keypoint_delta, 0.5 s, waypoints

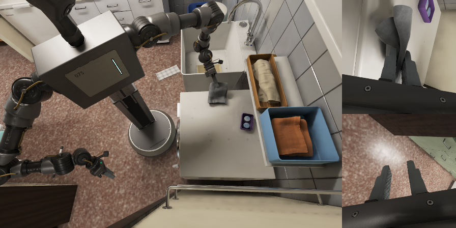R -454 922 40, 41 83 -38, 61 -56 -56, 28. L 205 961 621, 36 55 -75, -4 -79 -61, 10. Base. Camera 1042, -11 91 40, 99 12 0

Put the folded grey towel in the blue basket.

R500500500 L505430341471460474473459459 B500500500
